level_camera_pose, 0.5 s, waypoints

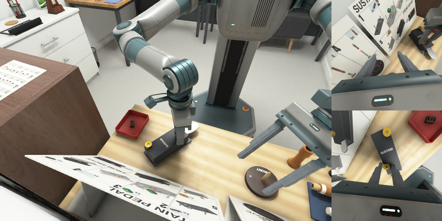R 29 522 360, 1 100 0, -12 0 99, 33. L 197 407 179, -61 76 -21, -33 -1 94, 80. Base. Camera 590, -2 73 68, 100 3 0
R507631340501600500488500599033 L549602295439576479467499594080 B500500500

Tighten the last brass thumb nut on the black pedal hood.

R507630340501600501402501521033
